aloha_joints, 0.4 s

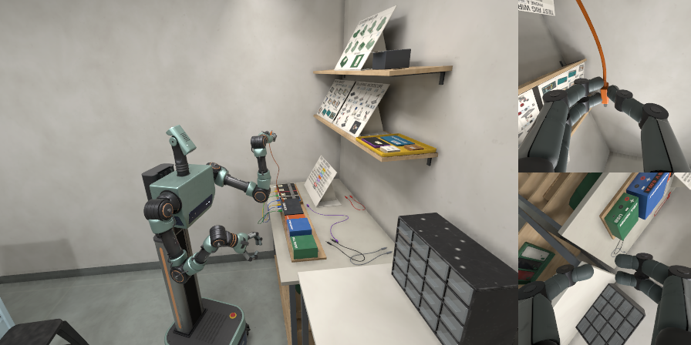R joints 7 0 134 38 -98 -55, 482 -94 1020, 52 61 -60, 1 70 71, 24, tips 0 -21 130, 12 20 131, -12 20 131. L joints 61 9 123 -85 -98 -116, 367 500 1420, -4 100 -6, -92 -1 38, 3, tips 0 11 145, 12 -9 146, -12 -9 147. Torso joints 701. Base. Camera 909 -1062 1800, -35 87 -35, 93 35 -8
[1.057, 0.154, 2.144, -1.486, -1.715, -2.017, 0.02, 0.000, 0.011, 0.145, 0.012, -0.009, 0.146, -0.012, -0.009, 0.147, 0.116, 0.006, 2.346, 0.667, -1.711, -0.964, 0.19, 0.000, -0.021, 0.130, 0.012, 0.020, 0.131, -0.012, 0.020, 0.131, 0.701, 0.000, 0.000, 0.000]

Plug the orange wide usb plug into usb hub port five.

[1.057, 0.153, 2.143, -1.487, -1.714, -2.018, 0.00, 0.000, -0.002, 0.139, 0.012, 0.001, 0.142, -0.012, 0.001, 0.142, 0.116, 0.008, 2.346, 0.668, -1.710, -0.963, 0.19, 0.000, -0.021, 0.130, 0.012, 0.020, 0.131, -0.012, 0.019, 0.131, 0.701, 0.000, 0.000, 0.000]
